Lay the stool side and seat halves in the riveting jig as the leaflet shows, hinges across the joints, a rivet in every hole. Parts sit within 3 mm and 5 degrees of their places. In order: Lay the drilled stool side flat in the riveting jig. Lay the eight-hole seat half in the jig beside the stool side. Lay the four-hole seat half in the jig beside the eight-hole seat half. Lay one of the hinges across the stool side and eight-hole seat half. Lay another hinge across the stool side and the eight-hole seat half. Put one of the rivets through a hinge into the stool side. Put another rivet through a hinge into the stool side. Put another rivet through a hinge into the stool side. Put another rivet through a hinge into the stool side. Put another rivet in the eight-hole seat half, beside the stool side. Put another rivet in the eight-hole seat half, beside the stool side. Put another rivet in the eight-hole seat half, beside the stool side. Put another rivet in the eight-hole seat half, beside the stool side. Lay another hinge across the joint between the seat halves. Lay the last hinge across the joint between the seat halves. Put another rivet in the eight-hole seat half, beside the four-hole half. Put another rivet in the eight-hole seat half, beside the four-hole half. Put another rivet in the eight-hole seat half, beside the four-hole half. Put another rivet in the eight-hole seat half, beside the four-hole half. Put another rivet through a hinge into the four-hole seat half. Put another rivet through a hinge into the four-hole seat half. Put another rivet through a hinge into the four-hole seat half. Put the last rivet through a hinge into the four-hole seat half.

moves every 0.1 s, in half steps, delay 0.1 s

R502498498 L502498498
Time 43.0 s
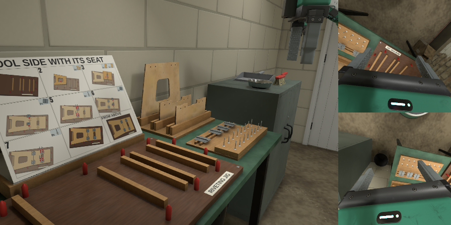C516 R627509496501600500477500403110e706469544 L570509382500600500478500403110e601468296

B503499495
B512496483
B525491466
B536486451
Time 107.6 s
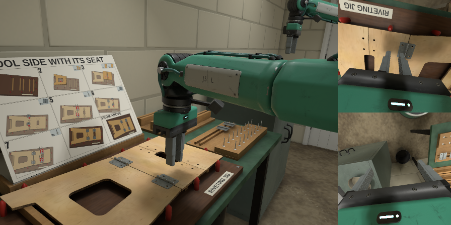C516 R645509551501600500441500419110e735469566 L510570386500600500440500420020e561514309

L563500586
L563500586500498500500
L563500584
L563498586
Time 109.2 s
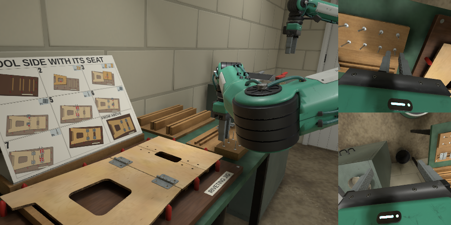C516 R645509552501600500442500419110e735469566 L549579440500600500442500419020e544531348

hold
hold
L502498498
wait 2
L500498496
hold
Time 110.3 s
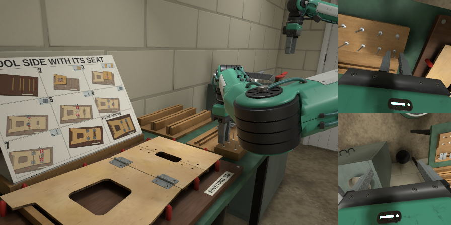C516 R645509552501600500441500419110e735469566 L549580440500600500442500419016e544531347

hold
L500498498
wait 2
L500490498
L500482498
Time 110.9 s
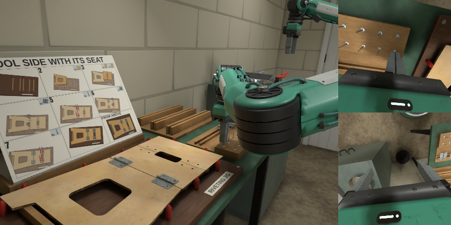C516 R645509552501600500441500419110e735469566 L549580440501600500442500419001e544531347

L500470498
L496460496
L472452481
L441454465e502470472
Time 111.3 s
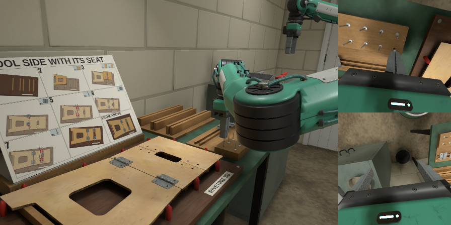C516 R645509552501600500441500419110e735469566 L548574440500600500442500419001e544528346

L418468453e505466464
L408482448
L404492447
L404498447
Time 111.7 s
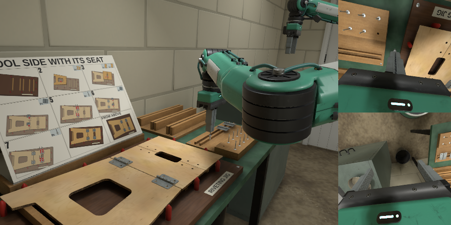C516 R645509552501600500441500419110e735469566 L530568430501600500442501419001e546522338

L404500447
L404500445
L404500445
L404500445
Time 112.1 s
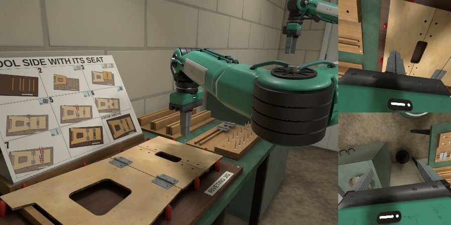C516 R645509552501600500441500419110e735469566 L510568419501600500442501419001e547521334

L406498448
L404498449e495492510
L404498449e490490519
L406498450e490492523
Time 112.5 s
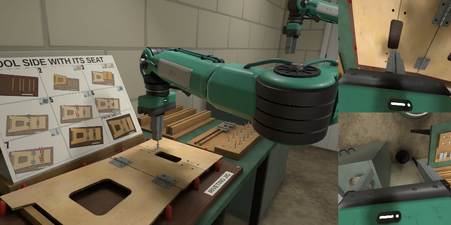C516 R645509551501600500441500419110e735469566 L489568408501600500442501419001e546519335

L410500450
L418498455
L431498462
L450498473
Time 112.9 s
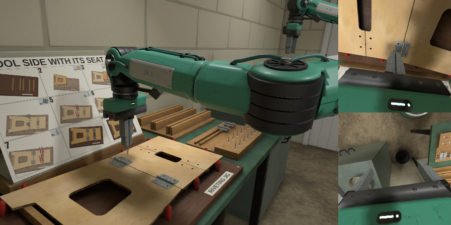C516 R645509551501600500441500419110e735469566 L471569398501600500442501419001e544519341

L473498486
hold
hold
L502496500500500502500
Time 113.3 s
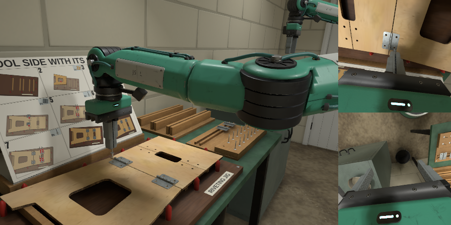C516 R645509551501600500441500419110e735469566 L466569395501600500442501419001e543518343

L502498500500500502509
L502506500
L502514500500500500509
L502516500500500500509
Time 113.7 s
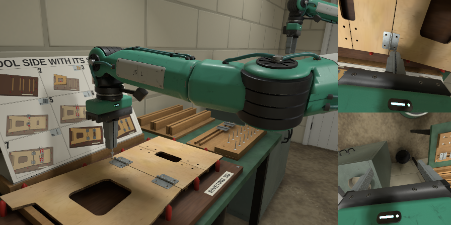C516 R645509551501600500441500419110e735469566 L466570395500600500442500419002e543519343

L502512500500500500509
L502510500500500500509
L504512498500500500509
L504512498
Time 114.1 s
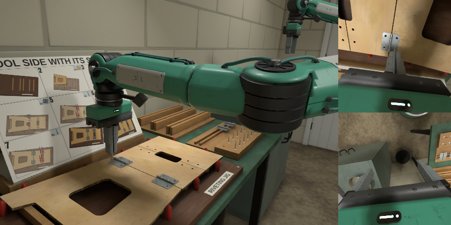C516 R645509551501600500441500419110e735469566 L466573395500600500442500419002e543520344

L502512498500500500509
hold
L502502500
hold
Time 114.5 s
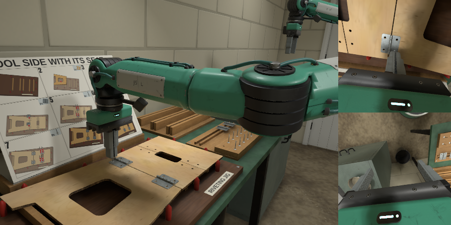C516 R645509551501600500441500419110e735469566 L466575395500600500442500419002e543521344

hold
hold
hold
L502496500
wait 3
L502498500500500500514
hold
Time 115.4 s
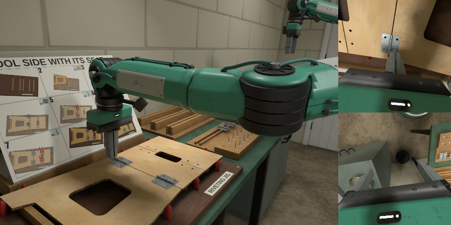C516 R645509551501600500441500419110e735469566 L466575395500600500442500419012e543521344

hold
hold
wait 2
L502476498
L508458501500500500504
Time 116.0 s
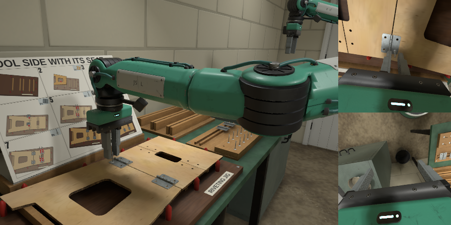C516 R645509551501600500441500419110e735469566 L466574395500600500442500419016e543521344

L539456515
L574472531e511492465
L595486539
L603496541
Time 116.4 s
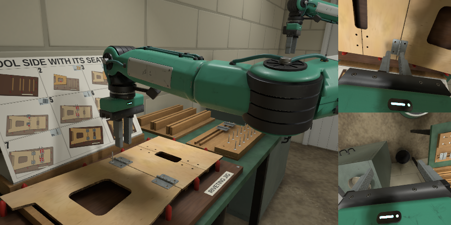C516 R645509551501600500441500419110e735469566 L478568401500600500442500419020e545519337

L607502544
L607504544
L608504546
L606502546e505502490
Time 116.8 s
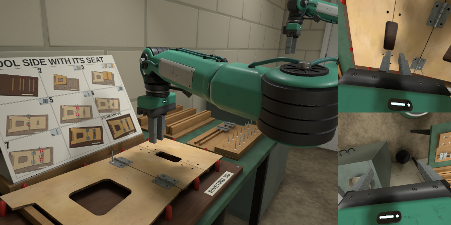C516 R645509551501600500441500419110e735469566 L500568410500600500442499419020e548520331

L606504546
L607504544
L607504544
L604504545
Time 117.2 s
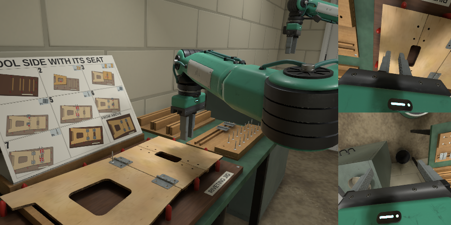C516 R645509552501600500441500419110e735469566 L521569419500600500442500419020e549521330

L606504546
L607504544
L605504543e487512537
L599504541500500500500e484510543
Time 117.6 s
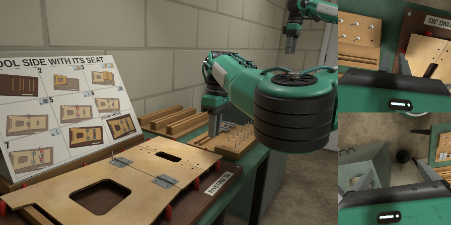C516 R645509552501600500441500419110e735469566 L543570428500600500442500419020e547524336

L583512535
L564526526
L537534513
L518538506
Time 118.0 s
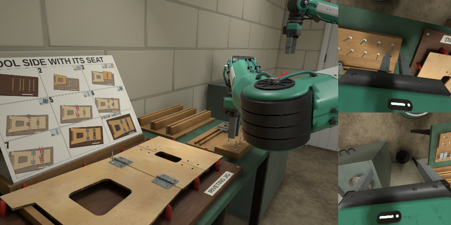C516 R645509552501600500441500419110e735469566 L557575434500600500442499419020e545528343

L506532501
L502522498
L500510498
hold
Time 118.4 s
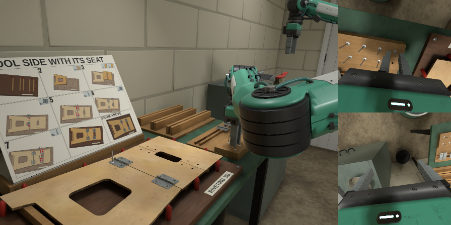C516 R645509552501600500441500419110e735469566 L557580435500600500442500419020e546530343

hold
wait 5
L500498498500500500480
hold
hold
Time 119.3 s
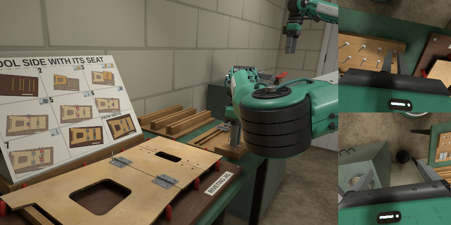C516 R645509552501600500441500419110e735469566 L557580434500600500442500419001e546530343

hold
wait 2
L502492498
L502482498
L500470498
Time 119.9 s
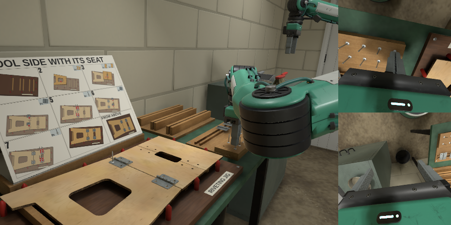C516 R645509552501600500441500419110e735469566 L557579434500600500442500419001e545530343

L494460495
L469454483
L441454467
L418466455
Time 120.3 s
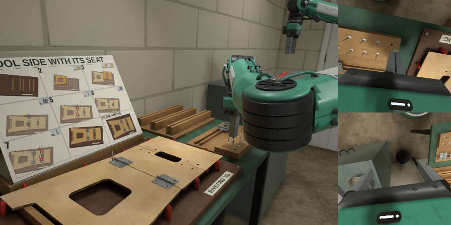C516 R645509552501600500441500419110e735469566 L551570431500600500442500419001e546525339

L406482450
L402494449
L402498447e513482467
L402500447e510484475
